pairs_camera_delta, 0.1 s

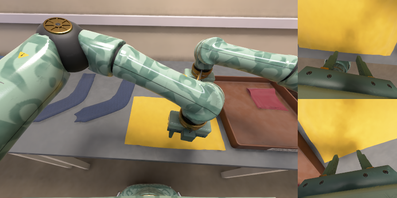R 194 -24 531, 0 62 78, -98 -16 13, 56. L 112 132 409, -1 62 78, 98 16 -11, 56. Base. Head 0 52. Camera 486, 0 -62 -79

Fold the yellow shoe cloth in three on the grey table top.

R: position x=-8 y=-8 z=+20 rotation rx=+0.0 ry=-4.0 rz=-5.1 | L: position x=+51 y=+14 z=+2 rotation rx=+0.5 ry=-3.2 rz=-5.7 | head pan=+0.1 tilt=+0.1
